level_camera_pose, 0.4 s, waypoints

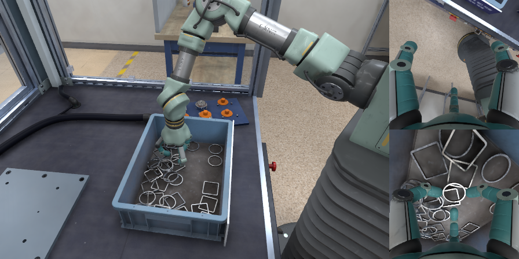R -63 666 626, 0 100 0, 99 0 -14, 48, tips 0 -32 133, 28 16 133, -28 16 133. L 302 326 21, 0 100 0, -74 0 68, 142, tips 0 82 147, 71 -41 147, -71 -41 147. Base. Camera 703, 0 65 76, 100 0 0
R484666407500600500599500486048t500500500i500500500m500500500 L576581255500600500426500568142t500500500i500500500m500500500 B500500500

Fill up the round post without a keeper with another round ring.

R484670407499600500599501488048
